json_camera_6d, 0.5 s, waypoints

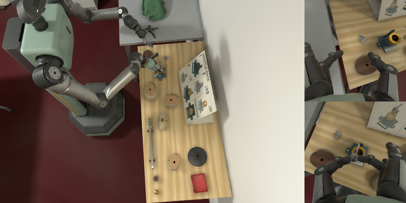R 35 -261 1622, 56 5 83, 44 83 -35, 15, tips 0 -19 130, 23 81 144, 0 14 131, -23 81 144. L 3 -450 1682, 68 42 60, -27 91 -33, 62, tips 0 41 145, 23 -103 129, 0 -39 147, -23 -103 129. Base. Camera 1548, -4 -35 -94
{"right": {"position": [0.035, -0.261, 1.622], "rotation": [0.700, -0.562, -0.440, 0.444, 0.825, -0.348], "gripper": 0.015, "thumb": [0.000, -0.019, 0.130], "index": [0.023, 0.081, 0.144], "middle": [0.000, 0.014, 0.131], "ring": [-0.023, 0.081, 0.144]}, "left": {"position": [0.003, -0.450, 1.682], "rotation": [0.679, -0.063, -0.731, -0.268, 0.906, -0.327], "gripper": 0.062, "thumb": [0.000, 0.041, 0.145], "index": [0.023, -0.103, 0.129], "middle": [0.000, -0.039, 0.147], "ring": [-0.023, -0.103, 0.129]}, "base": [0.000, 0.000, 0.000]}

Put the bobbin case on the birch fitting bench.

{"right": {"position": [-0.035, -0.250, 1.692], "rotation": [0.694, -0.580, -0.427, 0.435, 0.810, -0.393], "gripper": 0.000, "thumb": [0.000, -0.012, 0.126], "index": [0.023, 0.079, 0.145], "middle": [0.000, 0.003, 0.125], "ring": [-0.023, 0.079, 0.145]}, "left": {"position": [0.003, -0.450, 1.681], "rotation": [0.679, -0.063, -0.731, -0.268, 0.906, -0.327], "gripper": 0.062, "thumb": [0.000, 0.041, 0.145], "index": [0.023, -0.103, 0.129], "middle": [0.000, -0.039, 0.147], "ring": [-0.023, -0.103, 0.129]}, "base": [0.000, 0.000, 0.000]}
